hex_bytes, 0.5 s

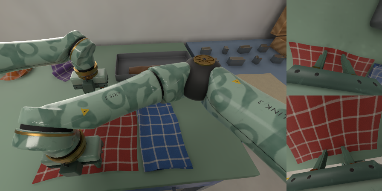R -151 403 109, 0 100 1, 99 0 11, 44. L -180 402 352, 0 100 1, 99 0 11, 44. Base. Head -5 48. Camera 1282, 0 74 67, 100 0 0

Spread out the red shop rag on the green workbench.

7FE7FA85C80080080098C7FD7FE84F80080080098B800800800800800
